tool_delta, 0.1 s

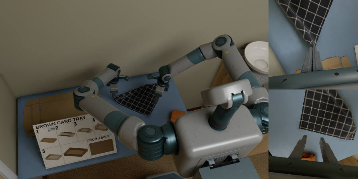R 199 1428 932, -8 100 -2, 36 5 93, 45. L -78 1475 982, 0 100 -1, 7 -1 -100, 1. Base. Camera 1550, 3 82 57, 100 -4 0

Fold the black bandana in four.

R510468520497495510500 L500500500500500500499 B500500500
